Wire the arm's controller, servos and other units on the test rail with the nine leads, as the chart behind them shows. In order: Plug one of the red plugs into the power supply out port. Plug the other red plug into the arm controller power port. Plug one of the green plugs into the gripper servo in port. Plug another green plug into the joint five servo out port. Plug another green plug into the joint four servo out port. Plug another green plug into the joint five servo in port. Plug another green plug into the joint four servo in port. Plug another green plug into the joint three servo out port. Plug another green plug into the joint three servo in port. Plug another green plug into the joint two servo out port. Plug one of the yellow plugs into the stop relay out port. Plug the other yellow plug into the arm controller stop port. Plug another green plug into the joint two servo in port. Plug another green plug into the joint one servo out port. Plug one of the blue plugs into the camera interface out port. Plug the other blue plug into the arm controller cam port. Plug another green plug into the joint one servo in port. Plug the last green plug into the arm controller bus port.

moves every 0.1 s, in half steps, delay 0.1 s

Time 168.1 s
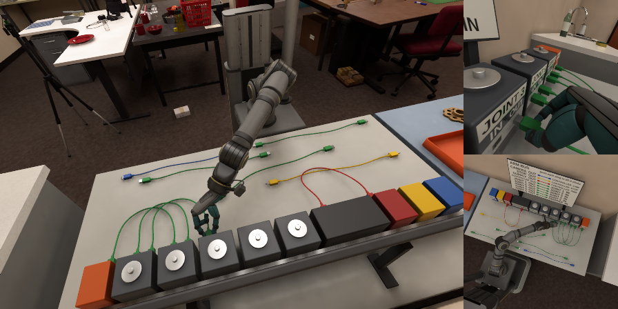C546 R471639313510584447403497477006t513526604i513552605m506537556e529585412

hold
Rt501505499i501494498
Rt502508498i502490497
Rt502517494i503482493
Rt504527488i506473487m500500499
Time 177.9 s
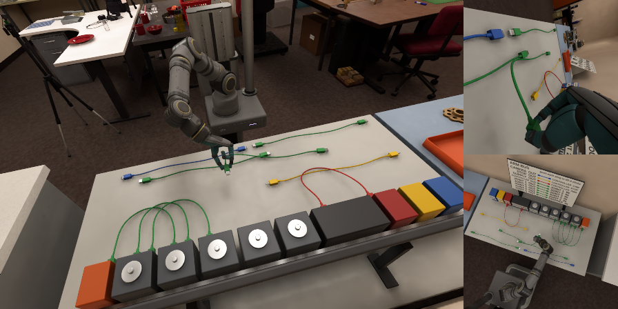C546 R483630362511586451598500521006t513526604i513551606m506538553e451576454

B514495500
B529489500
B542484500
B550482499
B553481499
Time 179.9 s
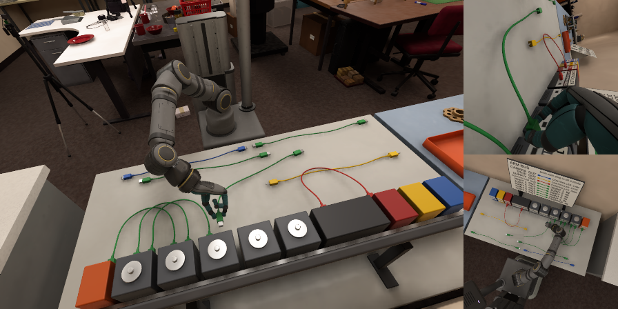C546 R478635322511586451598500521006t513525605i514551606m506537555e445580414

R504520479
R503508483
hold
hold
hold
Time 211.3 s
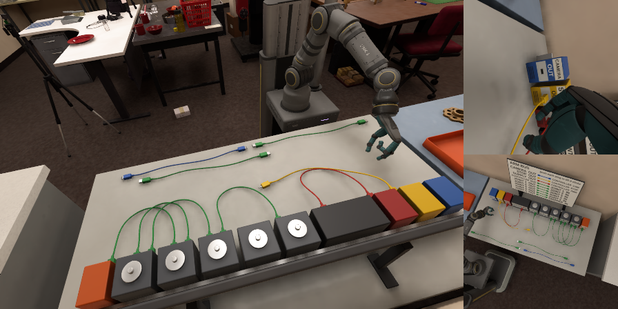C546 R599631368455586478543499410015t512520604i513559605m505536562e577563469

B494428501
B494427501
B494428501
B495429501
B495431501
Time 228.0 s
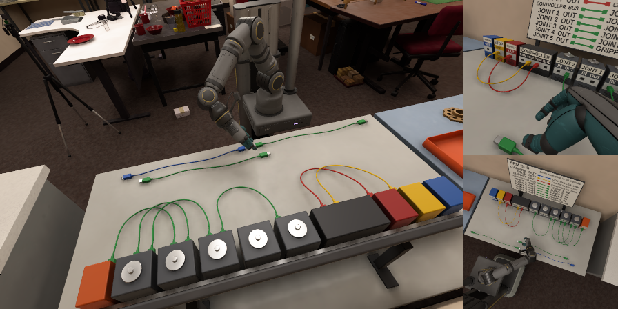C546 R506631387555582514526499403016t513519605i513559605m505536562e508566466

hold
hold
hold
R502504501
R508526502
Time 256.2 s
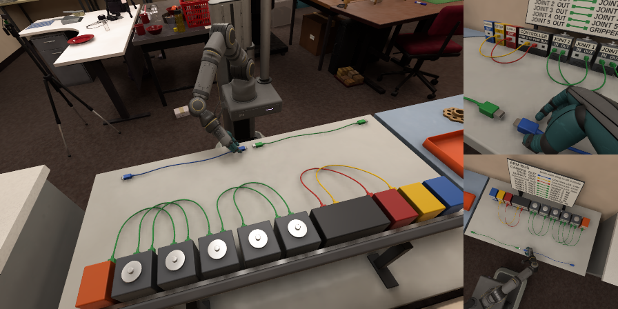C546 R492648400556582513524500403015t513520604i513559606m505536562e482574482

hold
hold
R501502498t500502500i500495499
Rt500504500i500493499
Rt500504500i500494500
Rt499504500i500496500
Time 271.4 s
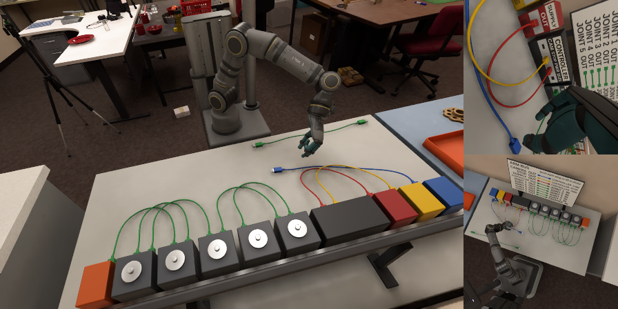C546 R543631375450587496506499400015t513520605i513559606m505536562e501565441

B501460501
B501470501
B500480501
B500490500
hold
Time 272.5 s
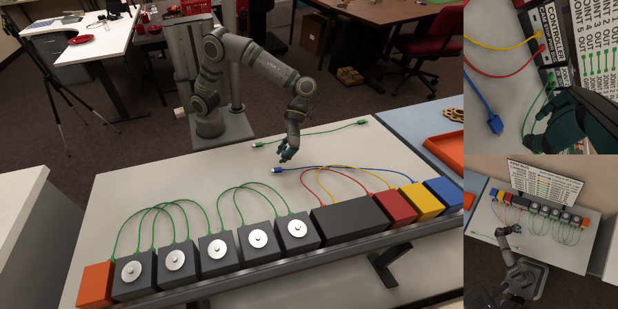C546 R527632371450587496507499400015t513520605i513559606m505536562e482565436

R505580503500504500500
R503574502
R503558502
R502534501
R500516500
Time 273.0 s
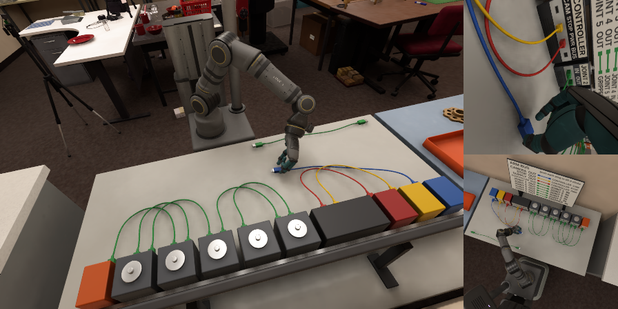C546 R528647371450586497505499400015t513520605i513559606m505536562e487568433

hold
hold
hold
R498500499t500503500i500497500
R500502500t500505500i500494500
Rt500505500
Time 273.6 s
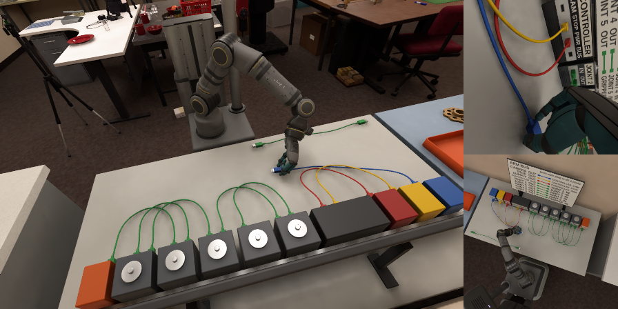C546 R528649372450587497505499400013t513522605i513557606m505536562e488569433

Rt500505500i500494500
R498502499t501505500i501494500
R498498499t501505500i501493500
R498478499500490500500t501503499i501495498
R501454498500478500500t501507498i502491497m500500499
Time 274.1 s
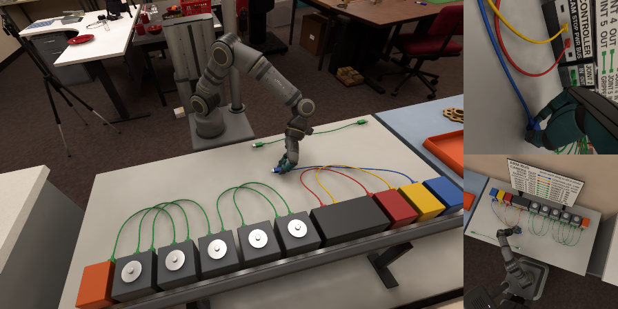C546 R528649372450587497505499400006t512526605i513552607m505536562e488569433

R511424493500456500500t501510496i502490496m500500497
R525410482500436500500t500507498i500494498
R546418467500422500500t500505498i500495498m500500497
R566436454500416500500t500507498i500494498m500500497
R579460443500414500500t501508498i501493498
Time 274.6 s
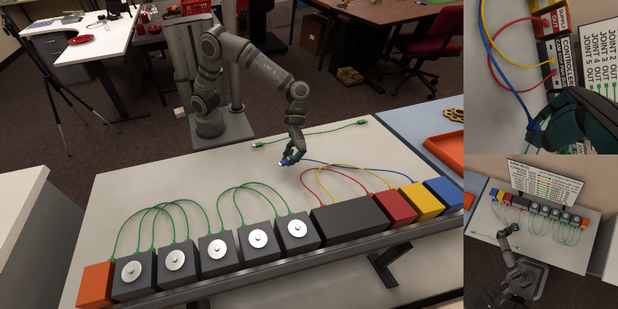C546 R532636369454587481537500407006t513526604i513551605m505537559e479564437

R588478437500414500500t501509498i501492498m500500497
R590490433500412500500t501510497i501491497
R591496432500412500500t501511497i502489497m500500498
R587502427499412497500i502489496m500500498
R582510424499414497500
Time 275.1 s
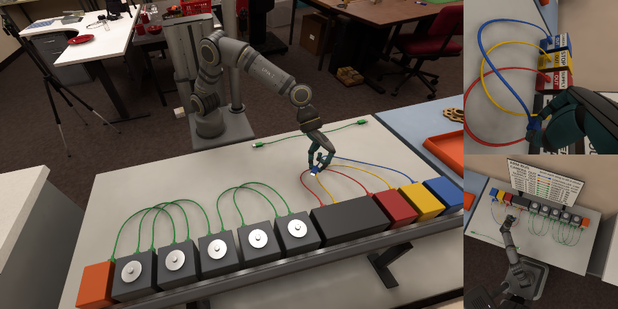C546 R551631356472586458584502446005t513527604i513551606m505537555e480566431

R571524422499414497500m500501498
R558532425500416496500
R536538433500426496500
R517536445501440494500
R505526461500462496500
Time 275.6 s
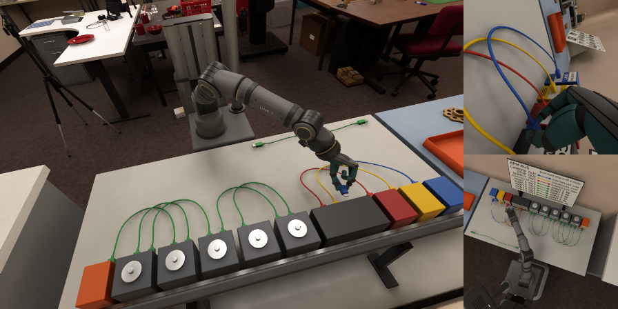C546 R567636341501586450600502504005t512526604i513551605m505538553e478580407

R500514474
R499504486
Rt501508498i501493498
Rt501505499i501496499m500500501
Rm500499502
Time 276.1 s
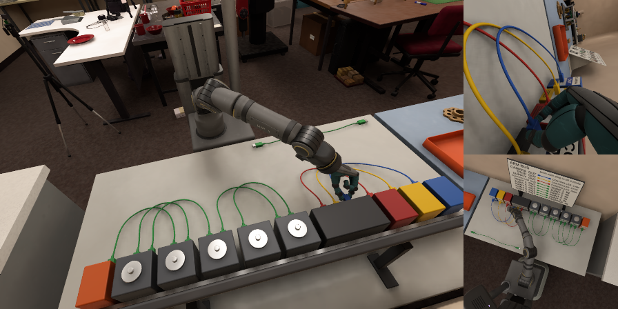C546 R568639335510586451598500521006t513526604i513551605m505538553e477589399

Ri500495499
Rm500500502
hold
hold
R499498502
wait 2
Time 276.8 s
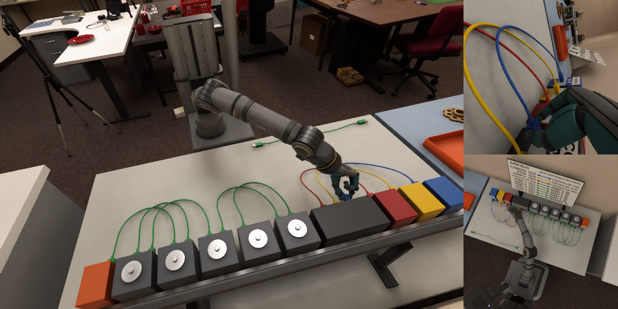C546 R568639336510586451598500521006t513526605i513552606m505537555e477589399

hold
R501498498503494499500
R501498494506492501500
R501498491506492501500
R502500492
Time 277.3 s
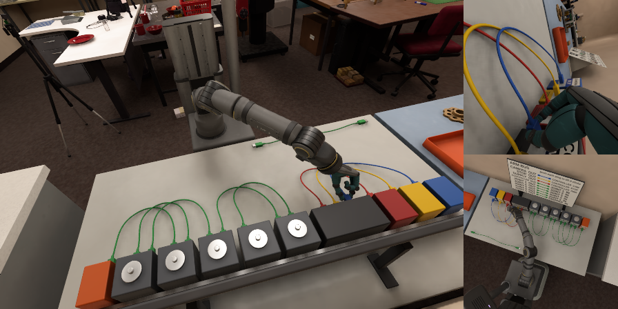C546 R569639335511587452597500523006t513526605i513552606m505537555e477590398

R501500491
R501500491
R501498491
R500498493
hold
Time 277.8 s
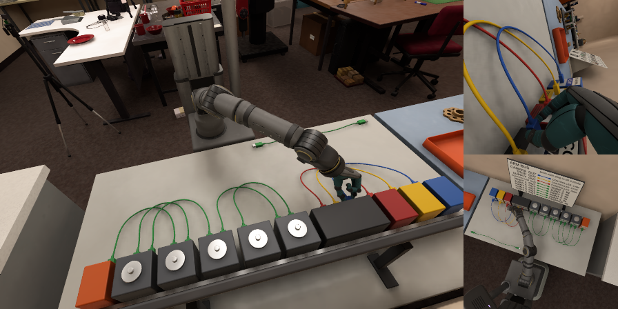C546 R569639334512588454597500525006t514526605i513552606m505537555e479593397

R499500494t498506498i501493498
Rt498507498i501492498
Rt499508498i502491497m500500499
Rt499509497i502490496m500500498
Rt499510497i502489496
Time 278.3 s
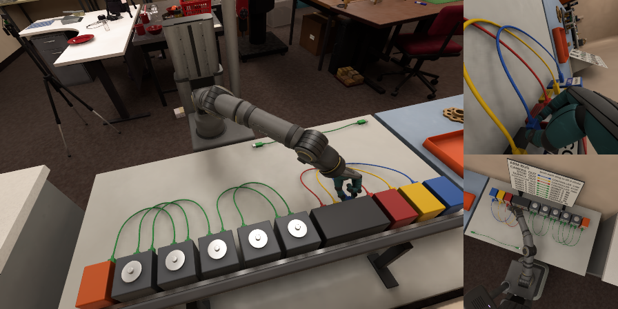C546 R569639333512588454597500525005t513526604i513551606m505537555e480594397

Rt500514495i502487495
Rt501524490i504477490
Rt503534482i506467481
R497498493500498500500t503534482i507467480
R496500491500496500500
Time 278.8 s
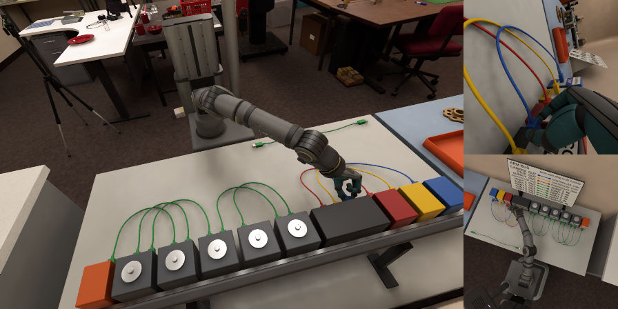C546 R569639333512588454597500525004t514528604i513550605m505537553e480594397

R494500487500494500500
R495500485498494499500
R494500482498492499500
R494500480498492499500
R492500479500492500500
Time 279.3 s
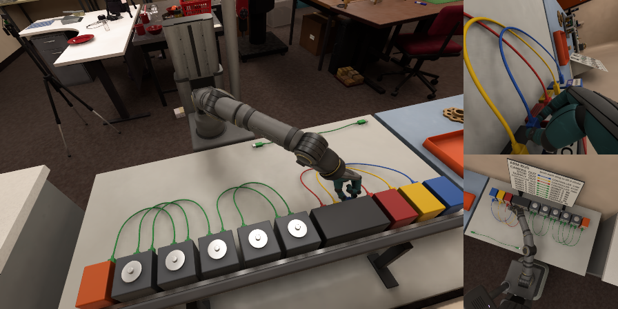C546 R569639332514588454595500530003t514528604i513551605m505537553e480596396

R493502477500494500500
R493504477
R495504478
R495500481498506499500
R500502481498512499500t500532483m500501499
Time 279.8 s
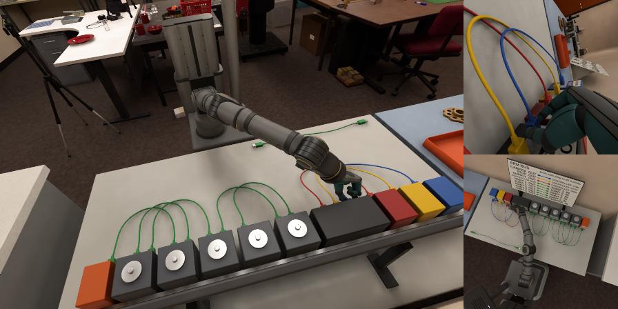C546 R569639331516588456594500534003t516529604i513551605m505537553e483600395

Rt502532483
hold
R496502483
hold
hold
R497500493t499519492i503479491
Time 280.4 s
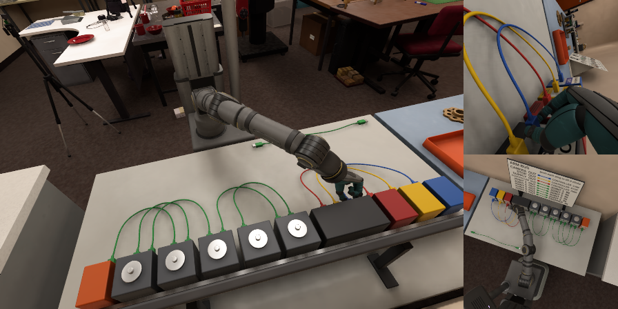C546 R569639330514588455595500530003t517529604i514551605m505538553e483599396

R498494503497504501500t500502500i500498500
R495482516498508499500t500499500i499501500
R491468530498514499500t500499500i499501500
R482462545500534500500t500499499i499501499
R470466557499554502500t500498499i500502499
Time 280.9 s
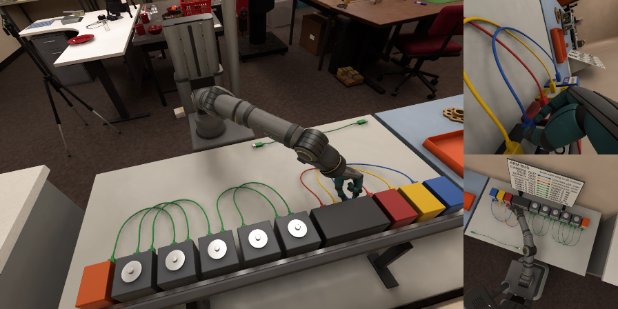C546 R569636333512588453597499524006t518527604i514554606m505538553e480594397

R461476560499570502500t498493501i499505500m500499504
R452482560500576500500t497494501m500498506
R447488556498578499500t496495501m500498506
R446490554499580497500m500500505
R446492554498580499500m500500502
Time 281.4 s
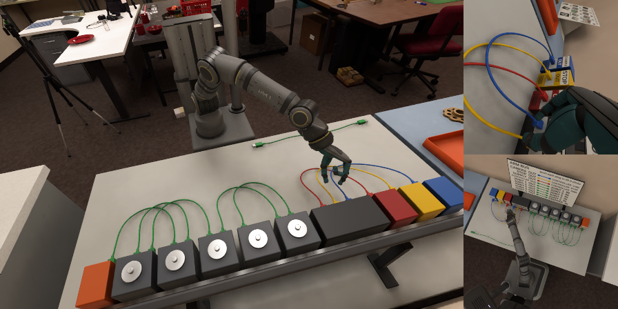C546 R559632345487587453597500475014t514520604i513558606m505536559e479573416

R447492552498580499500m500500502
R447494552497580501500t499500500m500500502e513484552
R447496552499580502500
R445498551499580502500
R445498551499580502500
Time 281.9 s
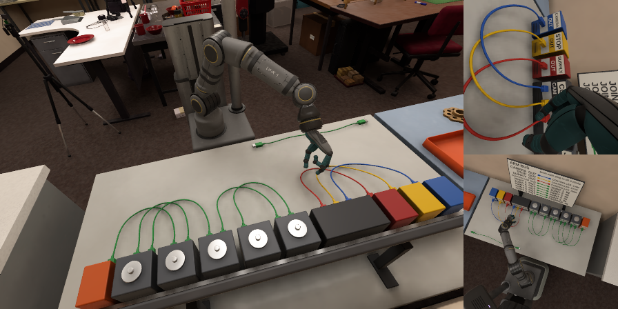C546 R549631356467587465572499430015t513520605i513558606m505536562e482566432

R448500550498580503500
R452500543500574504500
R468500532501554503500
R482500517
hold
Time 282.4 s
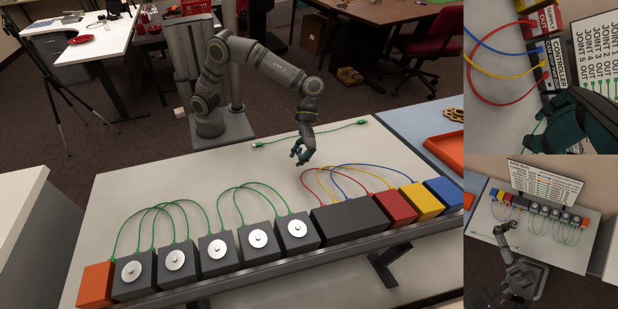C546 R538631367453587487524499403015t513520605i513558606m505536562e485567435

hold
hold
B499500500
B492497500
B480493500
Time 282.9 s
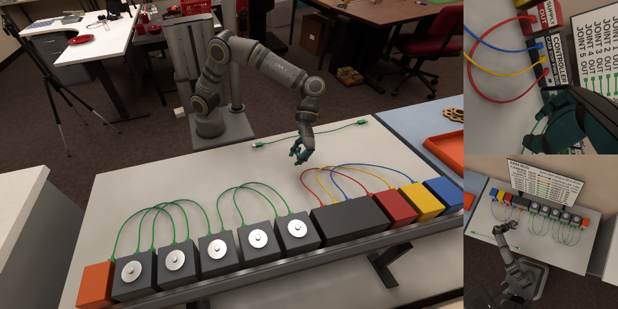C546 R537631367452587489522499402015t513520605i513558606m505536562e486567435

R496496502 B465488500
B454484500
B446482500
B443481500
B444481500
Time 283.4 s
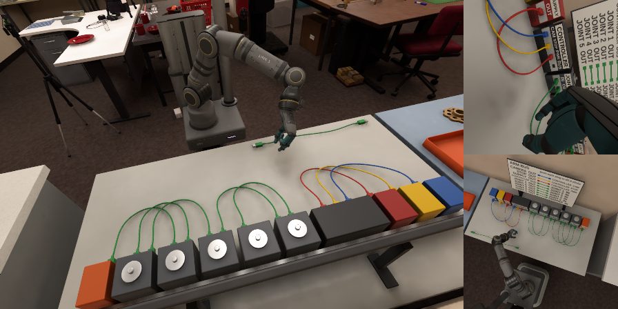C546 R527631384452587489522499402015t513520605i513558606m505536562e476567451

B449483500
B459487500
B472491501
B487495501
hold
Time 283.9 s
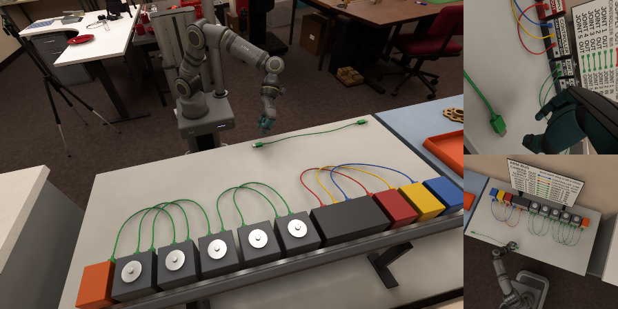C546 R514631406452587488522499402015t513520605i513558606m505536562e463567473

hold
hold
hold
hold
hold
R499526497
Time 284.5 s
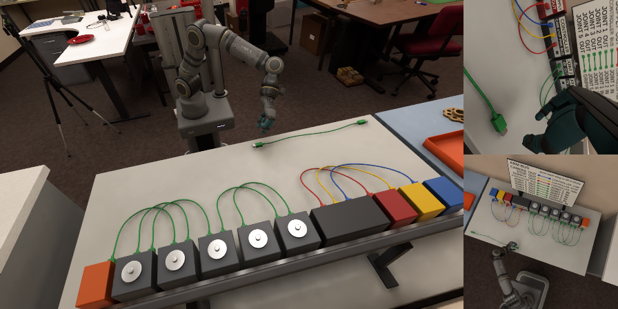C546 R514631406452587488522499402015t513520605i513558606m505536562e462567473

R500552496
R500576496
R502582497500502500500
R502574497
R502560497
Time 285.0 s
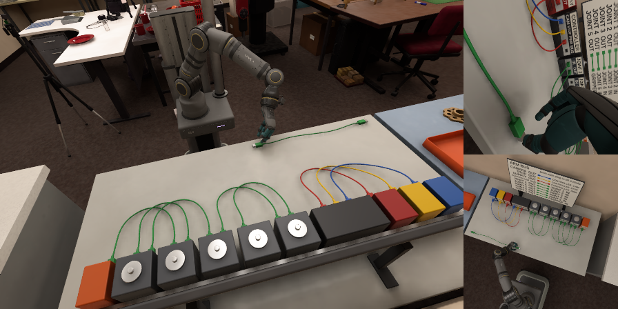C546 R514643405451587489521499402015t513520605i513558606m505536562e465569472

R499536497
R498518499
hold
hold
R500502500t500503500i499496500
R500504500t500505500i500494500
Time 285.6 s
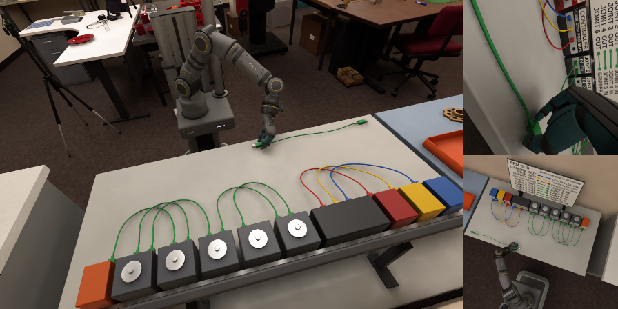C546 R514649405451587489521499402015t512520604i513559606m505536562e468572470

Ri500493500
Rt501505500i501492500
R497504501t501505500i501491499
R497502501t501505500i502490499
R497486501t500503500i501492499
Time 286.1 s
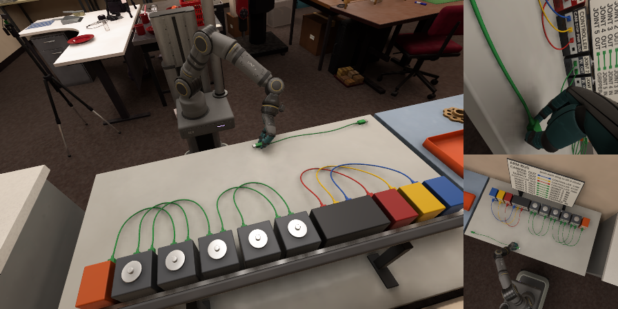C546 R515649405451587488521499402007t512526605i512554607m505536562e469572470

R497464501t501504499i502491498
R497436501t501509497i502489496m500500498
R497418501m500500497
R497416501t501507498i501494498
R498426499m500500497
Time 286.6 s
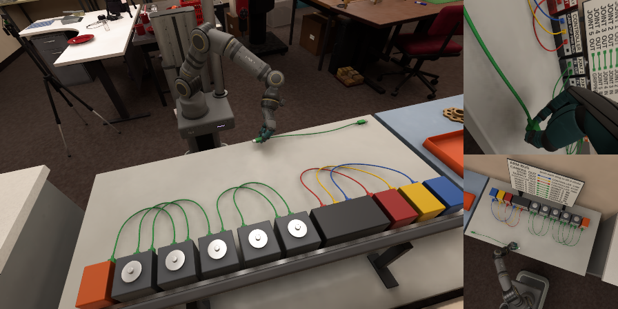C546 R514641405452587489521499402006t513525605i514550606m505537560e466570472

R497452498
R498474499m500500498
hold
hold
hold
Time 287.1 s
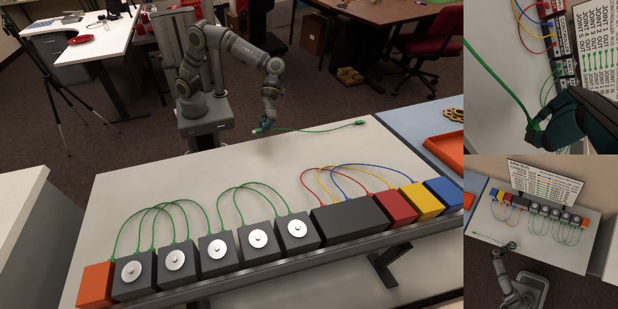C546 R514631406451587489521499402006t513525605i514551606m506537557e463568473

B501500500
B508500500
B522500500
B537501500
R498502492502500501500 B549501500
B557501499
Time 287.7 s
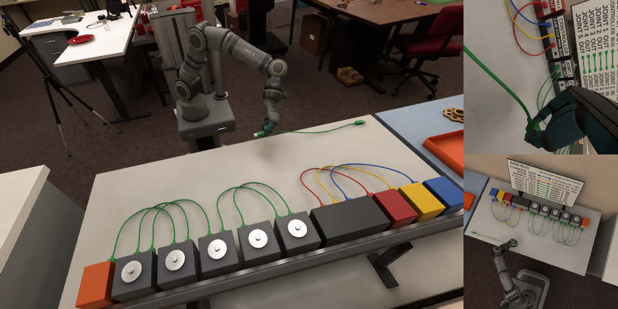C546 R516631400451587489521499402006t513525605i514551606m506537557e465568465

B559500499
B556501499
B548501500
B536501500
B520500500
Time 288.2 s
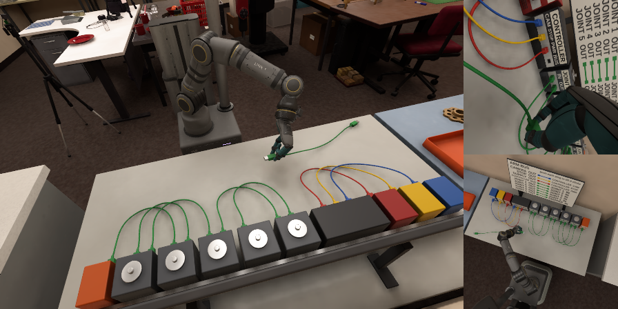C546 R523631369451586489521500402006t513525605i514551606m506537557e472568437

hold
hold
R499498502
Rt502507498i500494498
hold
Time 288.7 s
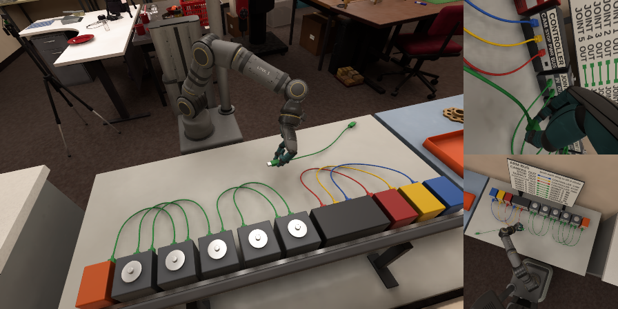C546 R524631365451586489521500402006t513525605i514551606m506537557e473568432

hold
hold
R484498481500474500500
R467498461500446500500
R451496442500426500500
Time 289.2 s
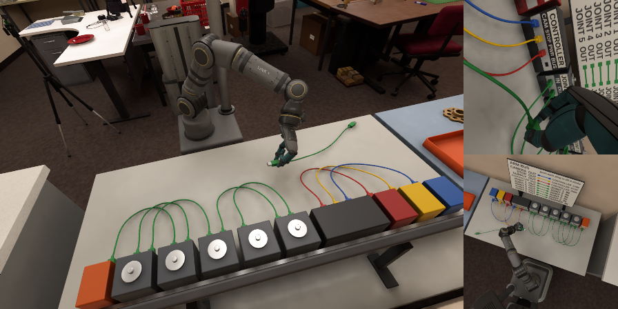C546 R524631365451586489521500402006t514526604i513551606m506537557e472567432

R445496433500420500500t500507498i501492498m500500499
R442496429500418500500t500509498i501491498m500501498
R442496429501418498500t500510497i501490497
R448496435499426497500t501511497i502489497m500500498
R455496440498436496500t501512497i502488496m500500498
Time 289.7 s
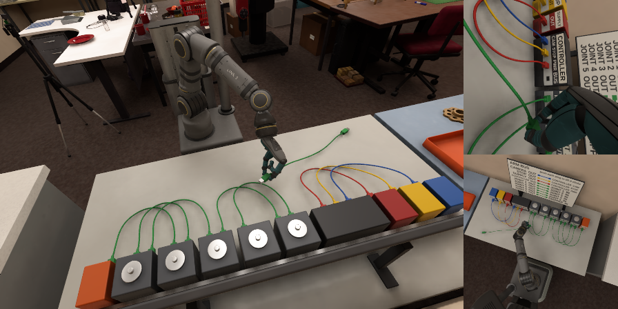C546 R515631352462586466568501426006t514526604i513551606m506537556e458562436

R457498443497442498500t500512496e460502469
R460502443497444501500
R461506441497442501500i502488496
R466510437498438499500
R471520433499430497500
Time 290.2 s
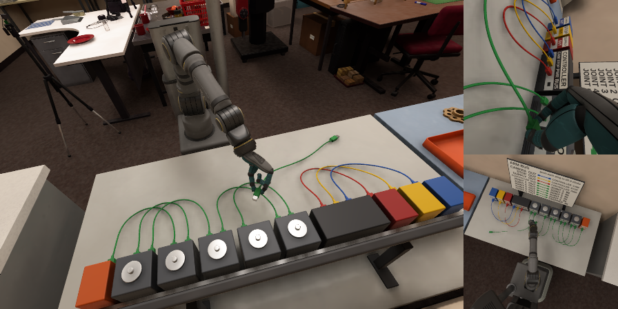C546 R506632338483586452595501468005t513527604i513551606m506538553e449562429

R476528432499428497500
R483534440499434497500
R492534453499446497500
R498524468
R501514479
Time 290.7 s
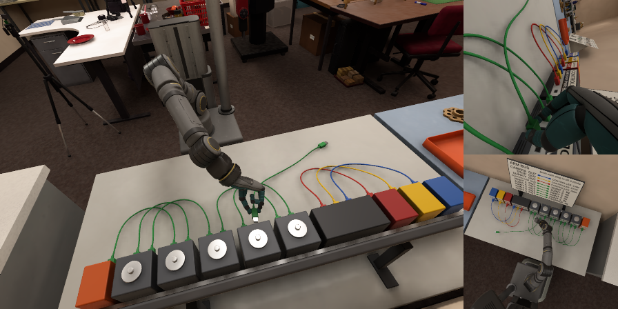C546 R502637325508586450599499515005t513526604i513551606m506538553e438574408

Rt501510497m500500499
Rt500507498i501491497
Rt500505499i501494498m500500501
Rt500506498m500500502
hold
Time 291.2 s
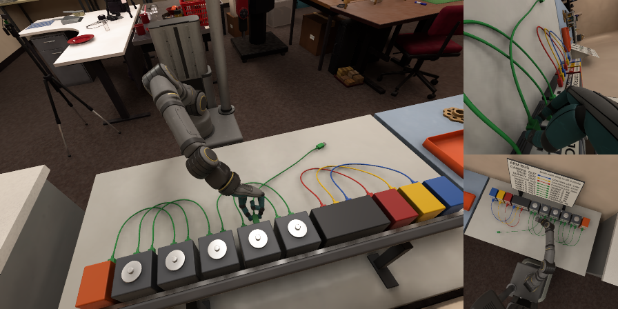C546 R503639323511586451598499521006t513526604i513551606m506538553e437577405

Rm500500502
R502498497497498501500
R504498493497496501500
R505498489498496499500
R505500489
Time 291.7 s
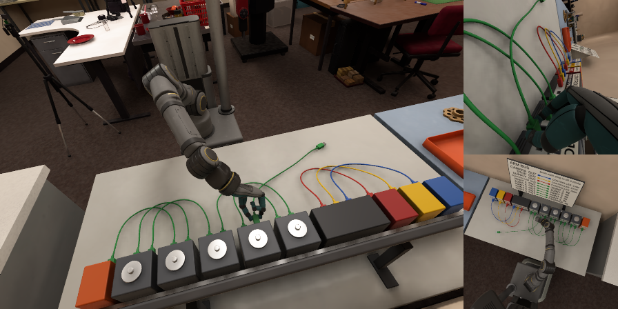C546 R503639322511586450598500522006t513526604i513551606m506537556e437577404

R502500489
R502500492
R501498491
R501498491
R500498493
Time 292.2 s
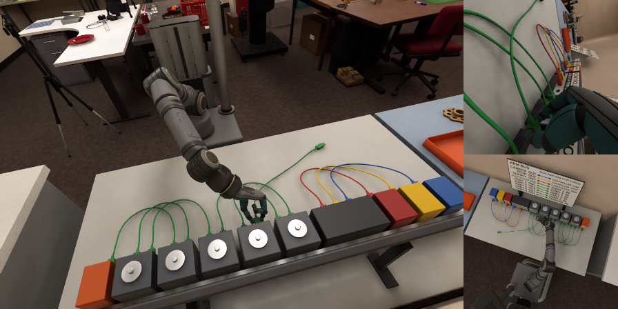C546 R504639320513586450597499523006t513526604i513551606m506537556e438579403

R500500496
Rt499506499i501493498
R499500497t499507499i501491498
Rt499509498i501490497m500500499
Rt499510497
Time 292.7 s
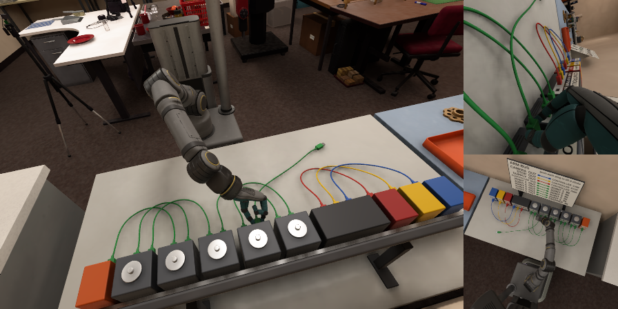C546 R504639320513586450597499523006t514526604i513551606m506537556e438580402

Rt500515495i503484494
Rt501526489i505474488
R499500497500498500500t503535481i507465479m500500499
R498500492500496500500i507465478
R497500489499492502500m500500498
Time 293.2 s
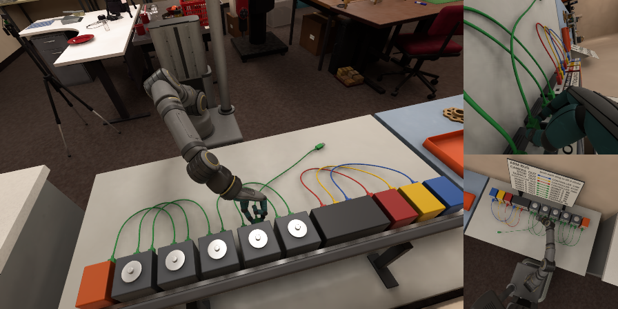C546 R504639320513586450597499523004t514528604i513550606m506538554e438580402

R495500485499490502500i507464478
R496500483497490501500
R496502483500490500500
R495500481498490499500
R495502478500492500500
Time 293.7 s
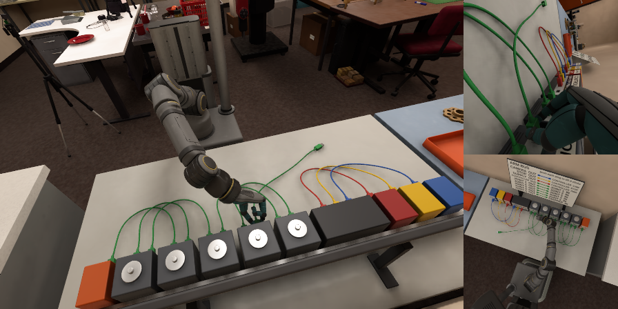C546 R504639318516586451595499530003t515528604i514551606m506538553e438582400

R496502476
R496502476499498502500
R497502477
R500502481497506501500
R502502482498512499500t501532483i507462477
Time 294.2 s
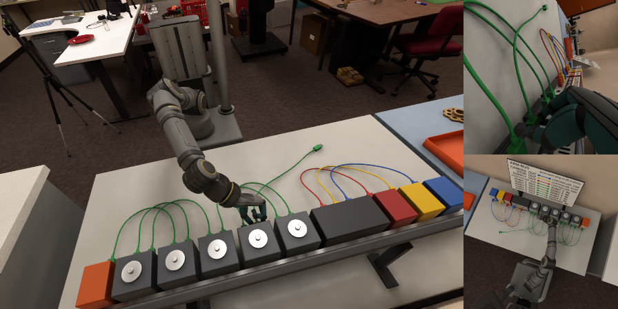C546 R504639316517586452594500534003t517529603i514551606m506538553e439585397

hold
hold
hold
R499500494t500529486i506465480
R500494504t499514495i502483494
R494482517502508501500t500500499i500501500
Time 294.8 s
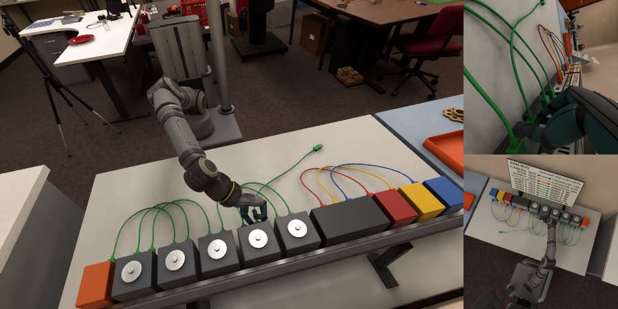C546 R504639316516586451595500530003t518529603i514551606m506537553e440584398

R483466532511514502500t500499500i500501500
R459456548526528504500t501499500i500501500
R432458557539544505500t501498500i500500499
R408470558549554504500t499494500i500505499m500499503
R391482555555558503500t496493501i499507499m500500505
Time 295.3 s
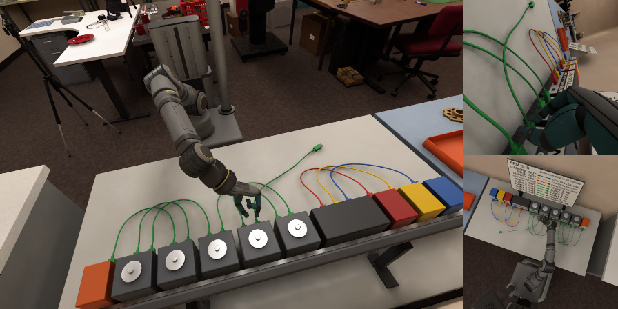C546 R498633323508591459599499516006t518527604i514553606m506537553e438576405

R383492553556558497500i499505500m500500505
R378498550556558492500t497497501i499502500m499500505
R375500550555558487500t498499500m499500505
R374500552554558484500m500499503
R374502552553560479500m500500502
